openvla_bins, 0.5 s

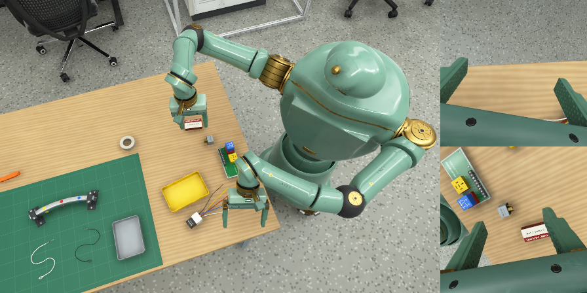R -89 -75 979, 9 55 83, -100 7 6, 71. L 76 242 916, -4 89 45, -100 0 -8, 110. Camera 1035, -1 -43 -90

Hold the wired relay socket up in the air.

129 132 124 123 121 112 155 78 112 139 108 161 188 255
